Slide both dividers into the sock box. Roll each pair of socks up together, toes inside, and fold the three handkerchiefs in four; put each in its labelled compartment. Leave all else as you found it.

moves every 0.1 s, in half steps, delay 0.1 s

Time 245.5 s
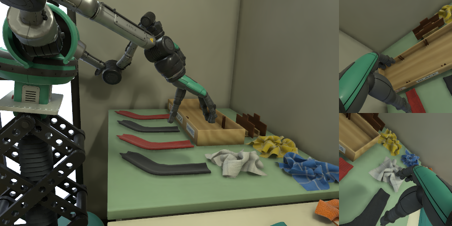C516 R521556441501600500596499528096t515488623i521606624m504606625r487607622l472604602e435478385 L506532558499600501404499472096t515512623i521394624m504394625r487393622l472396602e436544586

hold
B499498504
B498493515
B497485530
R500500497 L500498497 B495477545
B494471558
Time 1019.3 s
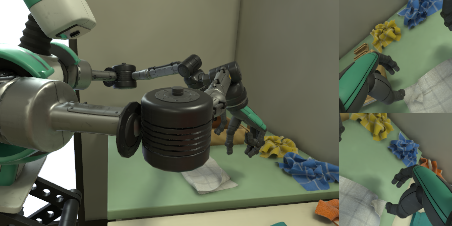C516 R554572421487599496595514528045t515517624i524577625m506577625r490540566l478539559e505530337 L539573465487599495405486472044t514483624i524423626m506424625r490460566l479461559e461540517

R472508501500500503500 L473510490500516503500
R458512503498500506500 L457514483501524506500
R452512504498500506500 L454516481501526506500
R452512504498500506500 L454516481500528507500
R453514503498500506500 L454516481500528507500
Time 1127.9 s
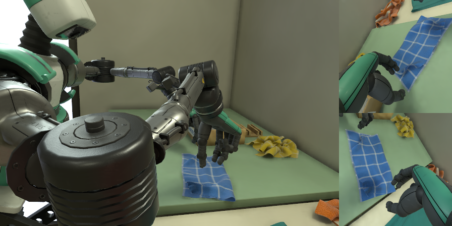C516 R530569398492599493575511566040t515519624i523574625m507574625r490540566l479539560e488532306 L520579463501600499414501551045t514483624i524423626m507424625r490460566l479461560e436536532

hold
hold
L504504491500502500500t501497500i500502500m500501500
L509510482500504497500t501493499i499504499m500504499r500500499l500500499e515498493
L510514473500506497500t501499500i500501500m500501500r500500501l500501500
L512512474498506496500t500495500i500503500m500503500r500500499l500500499
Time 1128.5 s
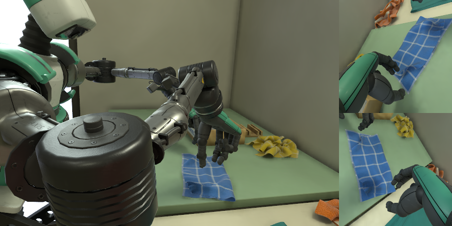C516 R530569398492599494575510566040t515519624i523574625m507574625r490540566l479539560e488532305 L521580461502600499415502552040t515480624i524425625m507425625r490460566l479461559e438537532

L510514473497506498500t500500501i500501500r500500501l500500501
L511514476497506498500t500499500m500501500
L512514474498506499500t500493499i500504500m500504499r500499499l500500499
L511512476500506497500t500498500m500503500r500499500l501500500
L506514485t500495500i500502500l500500499
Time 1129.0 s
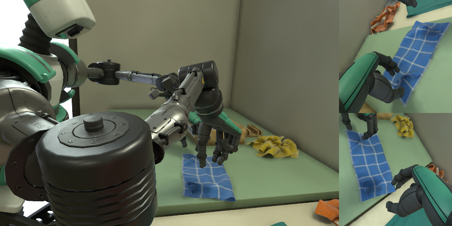C516 R530569398492599494575510566040t515519624i523574625m507574625r490540566l479539560e488532305 L524584455504600497418504557033t515477624i524428625m507428625r490460566l478461560e443538529

L502516494t500501501i500501500r500500501l500500501
L500516500t500498500i500501500m500501500
L500514500t500501500i500499500m499500500
L500516500t500501500i500501500m500501500
L501516498
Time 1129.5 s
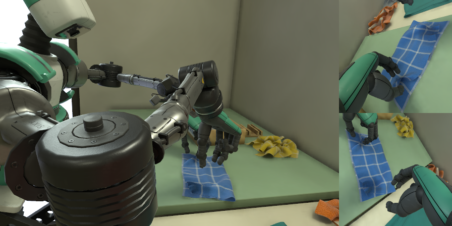C516 R530569398492599494575510566040t515519624i523574625m507574625r490540566l479539560e488532305 L525588453504600497419505558027t515473624i524431625m506431625r490459566l478461560e444540528

L501516498
L500514500
hold
L500504500
hold
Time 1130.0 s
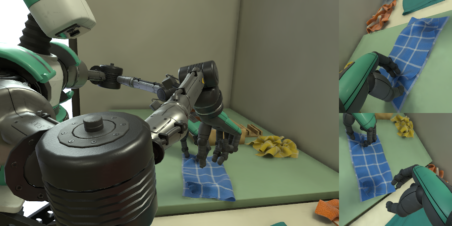C516 R530569398492599494575510566040t515519624i523574625m507574625r490540566l479539560e488532305 L525591453504600497419505558028t515475624i524432625m507432625r490459566l478461560e444542528

L498500499
hold
Lt500498500
L501500498t500493499i500502500m500503500r500500498l501500498
L504500498t500499500i500501500m500501500r500501500l501500500
L505500496t500496499i500502499m500502499r500500499l500500499
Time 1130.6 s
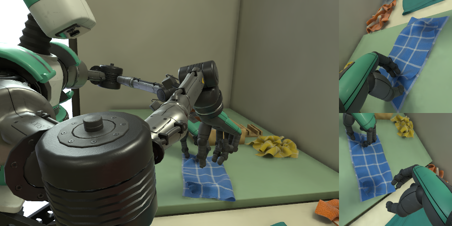C516 R530569398492599494575510566040t515519624i523574625m507574625r490540566l479539560e488532305 L525592453505600497419505558025t515472624i524432625m507432625r490459566l479461559e445542528

L504498498500502500500t500500501i500501500m500502500r500500501l500500501
L502498497t500501500i500499500m500500501
L502498497t500497499i500501500m500501500r500500499l500500499
L502500497t500497500i500503500m500504500r499500500l500500501
L504500498m500505500l500500501
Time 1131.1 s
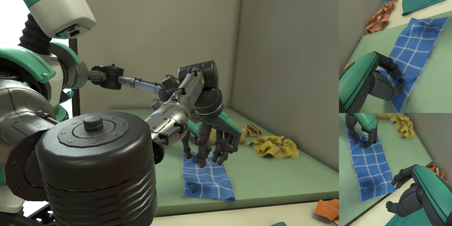C516 R530569398492599494575510566040t515519624i523574625m507574625r490540566l479539560e488532305 L527592452504600497419505559021t515470624i524433625m507434625r490460566l479461559e446542527

L504500498499500502500t500498501i500503501r500500501l500500501
L502498497t500498500i500504500m500503500
Li500504500
Lt500496499i500502499m500503499r500500499l500500499
Lt500499500i500502500m500502500r499500500
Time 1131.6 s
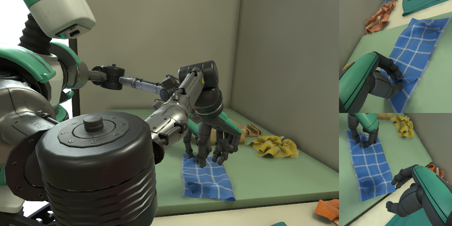C516 R530569398492599494575510566040t515519624i523574625m507574625r490540566l479539560e488532305 L527592451504600497419505559011t515466624i524440625m506440625r490460566l478461560e447542527

L500500500t500499500i500501500m500501500r499500500
Lt500495498i500503499m500502499r500500498l501500499
Lt499500500i500499500m499500500r501500500l501500500
Lt500497500i500501500m500502500r501500500
Lt500502501i500500501m500501501r500500501l500500501
L501500498i500499500m501500500
Lt500496499i500502499m500502499r500500499l500500499
Lt500501500i500500501m499500500r500500501l501500500
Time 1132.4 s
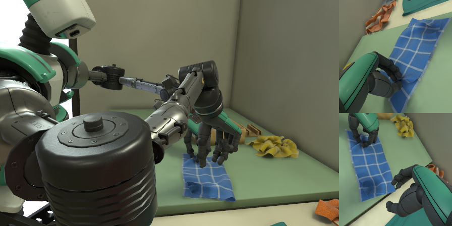C516 R530569398492599494575510566040t515519624i523574625m507574625r490540566l479539560e488532305 L528592451504600497419505559006t515464624i524441625m507443625r490460566l479461559e447542527

Lt500497499i500502500m499502500r500500499
Lt500494498i499503499m500503499r500500497l500500498
Lr500500497l500500497
Lt500503502i500501501m500500501r500500502l500500501
L500498500t500501502i501502501m500503501
Li501503501
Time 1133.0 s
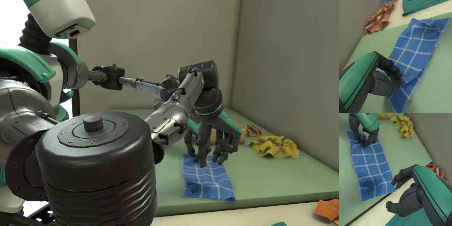C516 R530569398492599494575510566040t515519624i523574625m507574625r490540566l479539560e488532305 L528592451504600497419505558000t515459623i523444625m506446624r490460564l479461557e447542527

Lt500496500i500505500m500505500
Lt500494500i500506500m500505500
Li500506499m500506500
Lt500494499i499504499m500503499
Lt500490497i498505498m499506497r500500499l500500499
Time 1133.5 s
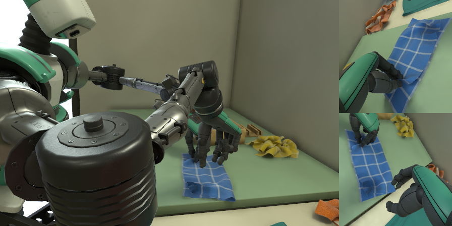C516 R530569398492599494575510566040t515519624i523574625m507574625r490540566l479539560e488532305 L528592451504600497419505558000t515461626i525449626m507449627r490460566l479461560e447542527

Lt501485495i498507497m499508495r500500497l500500497
Ll501500497
Lr500500497
Li497507498m499508496r500500497l501499497
Lr500500497
Lr500500497l500500498
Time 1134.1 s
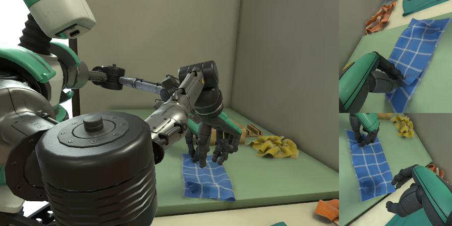C516 R530569398492599494575510566040t515519624i523574625m507574625r490540566l479539560e488532305 L528592451504600497419505559000t515460626i525449626m507449627r490460562l479461556e447542527

Lr500500497l500500498
Ll500500498
Lr500499498l500499498
hold
L501496498504500505500r499499498l500499499
L505490496510500513500l500499499
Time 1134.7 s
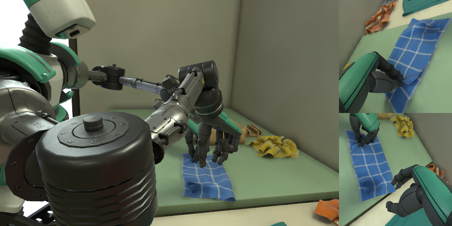C516 R530569398492599494575510566040t515519624i523574625m507574625r490540566l479539560e488532305 L528592451503600497419505558000t515460626i524450626m506449627r491459558l479460552e447542527

L509484494516500519500r499499499
L510482493518500523500r500498499
L509482494519500524500e552474466
L509484494519500524500e553472462
L509484494519500524500
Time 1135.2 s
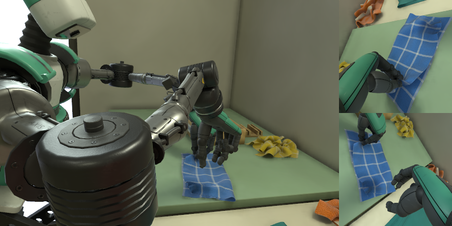C516 R530569398492599494575510566040t515519624i523574625m507574625r490540566l479539559e488532305 L529588450486598510420482558000t515460626i524450626m506449627r490457556l478459551e457538521

L510486493518500526500
L511488496520500527500
L511488496520500527500
L512488494521500525500
L510488493521500525500
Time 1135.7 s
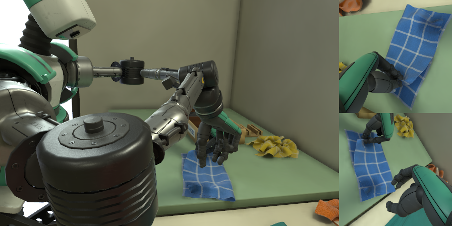C516 R530569398492599494575510566040t515519624i523574625m507574625r490540566l479539560e488532305 L531585450464590525427456553000t515460626i524450626m506449627r490457556l478459551e469533509

L510490493521500528500
L512490494521500528500
L509492494516500522500
L504494498
hold
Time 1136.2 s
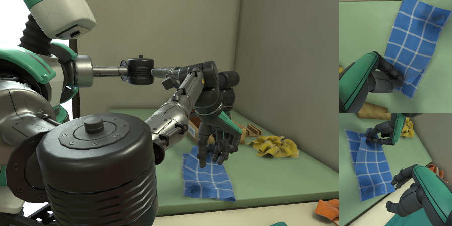C516 R530569398492599494575510566040t515519624i523574625m507574625r490540566l479539559e488532305 L533582448446575538440433544000t515460626i524450626m506449627r490457556l478459551e479530493

R499498502
hold
hold
L496502502
L492506504
L491508506
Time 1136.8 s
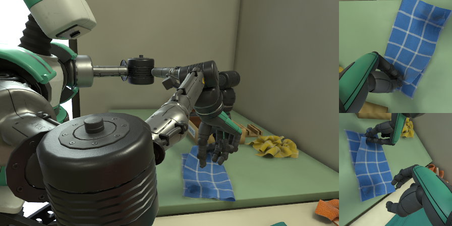C516 R530569398492599494575510566040t515519624i523574625m507574625r490540566l479539560e488532305 L532582449446575539439434544000t515460626i524450626m506449627r490457556l478459551e479530493

L492508504
L492508504502500501500
L492508504
L492508507
L492506507
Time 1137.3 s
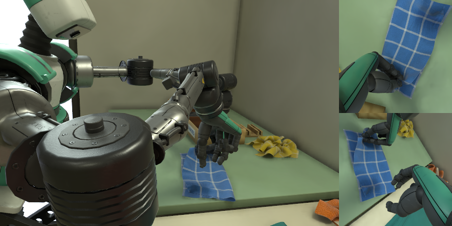C516 R530569398492599494575510566040t515519624i523574625m507574625r490540566l479539560e488532305 L530584450446574539440433543000t515460626i524450626m506449627r490457556l478459551e478531495

L491508506
L492508504
L492508504
L492506504
L491506506500500497500
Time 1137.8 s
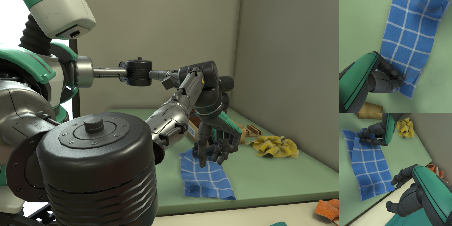C516 R530569398492599494575510566040t515519624i523574625m507574625r490540566l479539560e488532305 L529586451446574539440433543000t515460626i524450626m506449627r490457556l478459551e477532497

L492508507496500495500
L491508506493500492500
L491508506493498492500
L492506504494500491500e484498525
L492508504494500491500
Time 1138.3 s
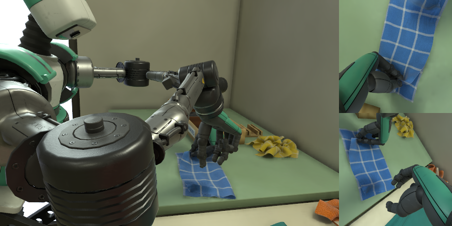C516 R530569398492599494575510566040t515519624i523574625m507574625r490540566l479539560e488532305 L527588453449578537437437545000t515460626i524450626m506449627r490457556l478459551e474533502

L491508506494500491500
L491508506493500492500
hold
hold
hold
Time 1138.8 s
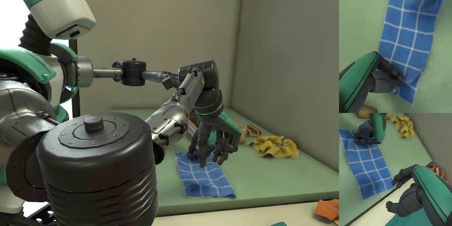C516 R530569398492599494575510566040t515519624i523574625m507574625r490540566l479539560e488532305 L525590454455583533433444548000t515460626i524450626m506449627r490457556l478459551e470534507

hold
L502498497
L506496492
L509496492
L509496492
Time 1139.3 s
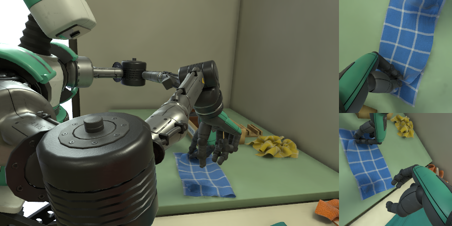C516 R530569398492599494575510566040t515519624i523574625m507574625r490540566l479539560e488532305 L526590453454583533433444548000t515460626i524450626m506449627r490457556l478459551e471534507

L509496492
L507496490
L509496492
L508496493
L506498492498500499500
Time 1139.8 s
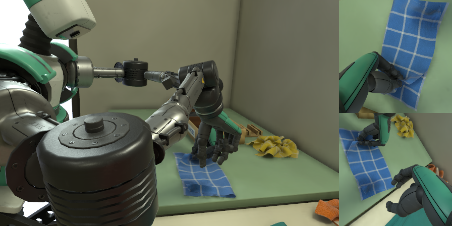C516 R530569398492599494575510566040t515519624i523574625m507574625r490540566l479539560e488532305 L528589451454583533433444548000t515460626i524450626m506449627r490457556l478459551e473534504

L506502492498500496500
L506504492496500495500
L509504492
L508504493497500498500
hold
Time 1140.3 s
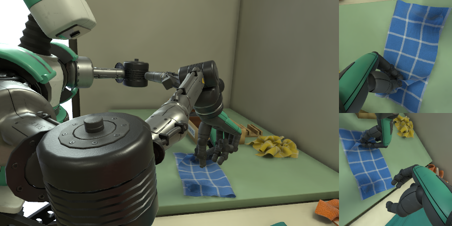C516 R530569398492599494575510566040t515519624i523574625m507574625r490540566l479539560e488532305 L530590449456584531432446549000t515460626i524450626m506449627r490457556l478459551e473534503

hold
hold
L497500500502500501500
L496500502505500506500
L496498505508500509500
L496498505509500512500
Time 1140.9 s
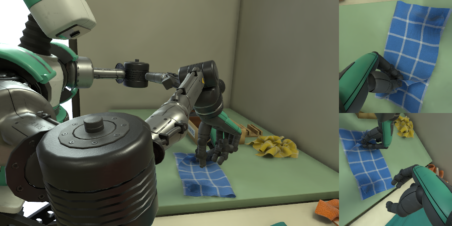C516 R530569398492599494575510566040t515519624i523574625m507574625r490540566l479539560e488532305 L530590448456584532432445549000t515460626i524450626m506449627r490457556l478459551e474534502

L494498505509500512500
L494500505509500512500
L495498506507500510500
L496500505507500510500
L495500504509500512500
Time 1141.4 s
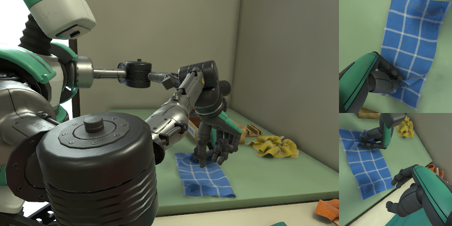C516 R530569398492599494575510566040t515519624i523574625m507574625r490540566l479539560e488532305 L529590450448577537438436545000t515460626i524450626m506449627r490457556l478459551e476534498

L494500505509500512500
L495498504508500509500
L498498503
hold
hold
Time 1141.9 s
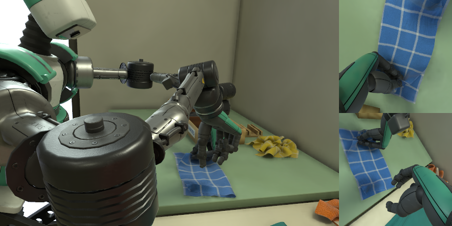C516 R530569398492599494575510566040t515519624i523574625m507574625r490540566l479539559e488532305 L528590451442570542443428540000t515460626i524450626m506449627r490457556l478459551e478533494

hold
L497498500498500499500t501487496i498506498m499507496
L497496500t500491497i499504499m500505497r500501502l500500502
L497494500497500498500t500500498i499496499m500497498r500502507l500501503
L499494502497500498500t500498498i500497500m500499498r500502506l501502507
L498494503496500495500t500504499i499492499m500494499l500501504
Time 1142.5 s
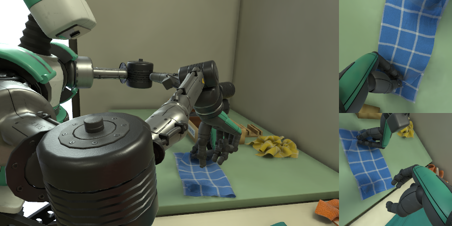C516 R530569398492599494575510566040t515519624i523574625m507574625r490540566l479539560e488532305 L527589451443571541443429541000t515461625i524449626m507448626r490459559l478459553e478533495

L496494502t500502500i500495500m500496500r500500502
L496494502496500495500t500507500i500493500m500492500r500500502l500500502
L499494502495498496500t500503500i500498500m500497500r500500502
L501488498491500488500t500508500i500494500m500493500r500500502e489490522
L504480495486500482500t500503500i500498500m500498500r500500502l501500501
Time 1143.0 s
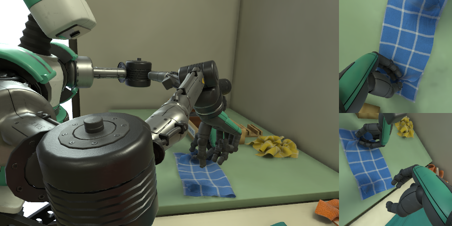C516 R530569398492599494575510566040t515519624i523574625m507574625r490540566l479539560e488532305 L527588452445574539440433543010t515465624i524440625m506440625r490460564l478460558e476533498

L506476495482500477500t500507500i500493500m500493500
L505476496481500476500t500502500i500498500m500498500
L496478502482500477500t500507500i500493500m500493500
L488478509484500478500t500503500i500498500m500498500
L482480514484500478500t500507500i500493500m500493500
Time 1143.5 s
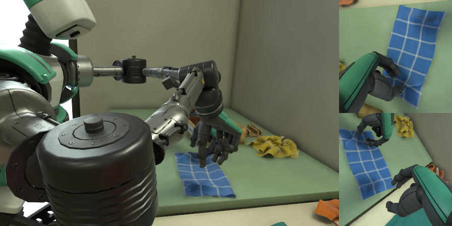C516 R530569398492599494575510566040t515519624i523574625m507574625r490540566l479539560e488532305 L528583451460587528429451551023t515472624i524434625m506433625r490460566l479460559e470532508

L480478513484500478500t500502500i500498500m500498500
L478478513484500478500t500506500i500494500m500494500
L480480513484500481500
L487488508491500488500
hold
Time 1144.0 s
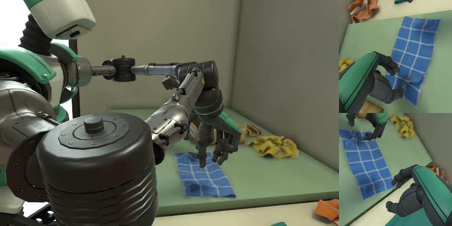C516 R530569398492599494575510566040t515519624i523574625m507574625r490540566l479539560e488532305 L524578453478596516422473556039t515480624i524426625m506426625r490460566l479460559e458533520

L501498498500500500500
hold
hold
L488504509500498500500
L477508518
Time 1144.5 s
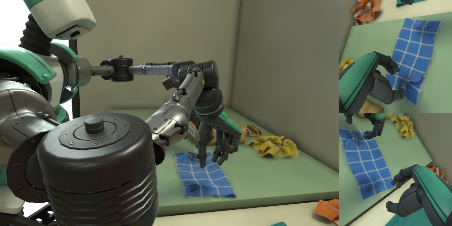C516 R530569398492599494575510566040t515519624i523574625m507574625r490540566l479539560e488532305 L524578454480597514421475557041t515481624i524425625m506425625r490460566l479460559e457533521

L471510523498496499500
L469510522498496499500
L469510522
L473510520500496500500
L482510514
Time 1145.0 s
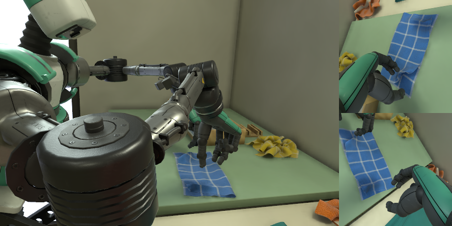C516 R530569398492599494575510566040t515519624i523574625m507574625r490540566l479539559e488532305 L518580459480597513420476554041t515481624i524425625m506425625r490460566l479460559e450534526

L491514506e492496504
L496514502
L500514500
L504514498
L508514496
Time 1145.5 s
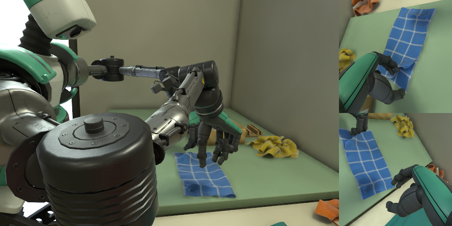C516 R530569398492599494575510566040t515519624i523574625m507574625r490540566l479539560e488532305 L515584460480597513419476553041t515481624i524425625m506425625r490460566l479460559e447534528

L510512493
L512512491
L512512491
L513512492
L512510491
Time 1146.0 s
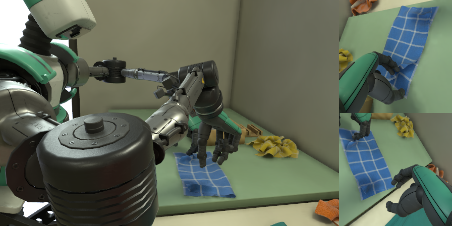C516 R530569398492599494575510566040t515519624i523574625m507574625r490540566l479539560e488532305 L518587459480597513419476553041t515481624i524425625m506425625r490460566l479460559e449536526

L512508491
L512506494
L510506493
L510504493
L509504494
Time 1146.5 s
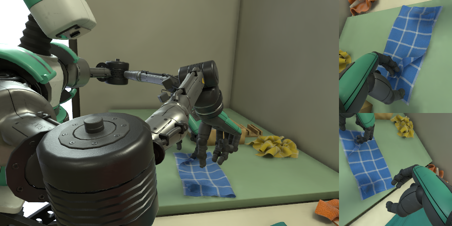C516 R530569398492599494575510566040t515519624i523574625m507574625r490540566l479539560e488532305 L521589457480597513419476553041t515481624i524425625m506425625r490460566l479460559e452537524

hold
hold
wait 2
L495500504
L490500510
L485500514
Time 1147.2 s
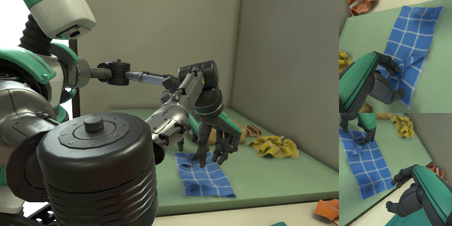C516 R530569398492599494575510566040t515519624i523574625m507574625r490540566l479539560e488532305 L522590456480597513419476553041t515481624i524425625m506425625r490460566l479460559e453537524

L485498514
L485500514500502503500
L486500512
L485500514
L485500514
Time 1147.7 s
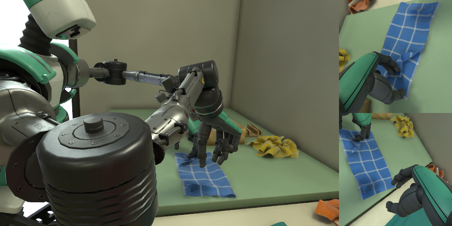C516 R530569398492599494575510566040t515519624i523574625m507574625r490540566l479539560e488532305 L518590460479597513419475554041t515481624i524425625m506425625r490460566l479460559e449537526

L485500514
L485500514
L484498515
L484500515
L484500515
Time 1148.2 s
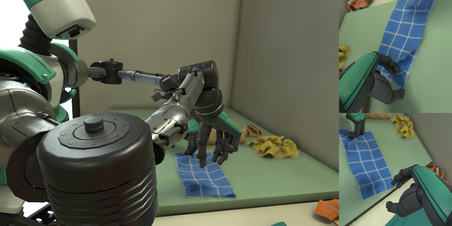C516 R530569398492599494575510566040t515519624i523574625m507574625r490540566l479539560e488532305 L514590463479597513419475554041t515481624i524425625m506425625r490460566l479460559e445537529

L484500515
L484498515
L484498515
L484500515
L482498514
